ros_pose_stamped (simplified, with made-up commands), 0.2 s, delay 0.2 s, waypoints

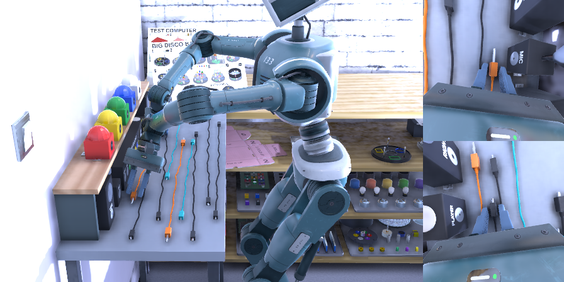R 491 -259 18, 3 -51 -86, -100 -6 0, 23. L 525 227 20, 28 47 -84, 96 -15 24, 26. Base. Camera 271 1647 780, 1 -92 -39, -100 -1 -1
right_pose: {position: {x: 0.4907, y: -0.2586, z: 0.0181}, orientation: {x: 0.703, y: -0.661, z: 0.193, w: 0.178}}
right_gripper: {position: 0.0234}
left_pose: {position: {x: 0.5249, y: 0.2270, z: 0.0200}, orientation: {x: -0.709, y: -0.645, z: -0.273, w: 0.080}}
left_gripper: {position: 0.0261}
base: {forward: 0.0000, left: 0.0000, turn_left: 0.000}

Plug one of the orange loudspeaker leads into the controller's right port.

right_pose: {position: {x: 0.4905, y: -0.2586, z: 0.0150}, orientation: {x: 0.705, y: -0.659, z: 0.194, w: 0.178}}
right_gripper: {position: 0.0004}
left_pose: {position: {x: 0.5252, y: 0.2277, z: 0.0174}, orientation: {x: -0.709, y: -0.645, z: -0.272, w: 0.080}}
left_gripper: {position: 0.0001}
base: {forward: -0.0002, left: 0.0003, turn_left: -0.001}
